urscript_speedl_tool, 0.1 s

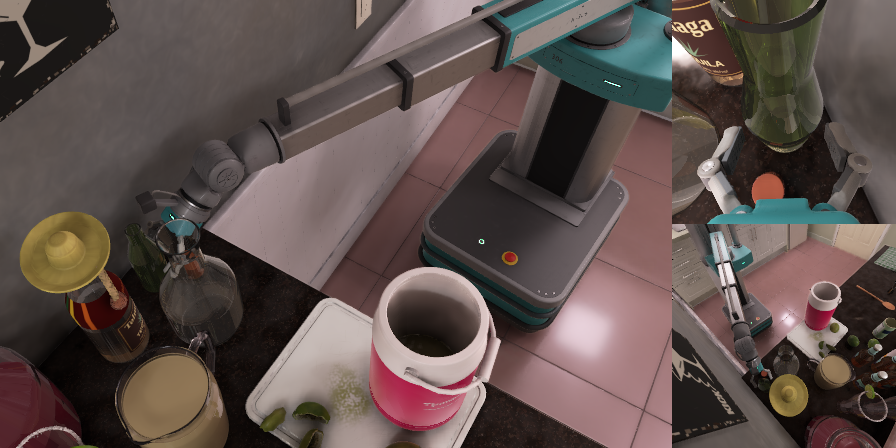R -321 915 581, -60 62 -51, -66 -1 75, 66. Camera 980, -1 82 58, 100 1 0

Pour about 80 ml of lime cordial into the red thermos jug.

speedl(in_tool([-0.092, -0.008, -0.120, 0.00, 0.00, 0.00]), a=5)
rq_move(15)
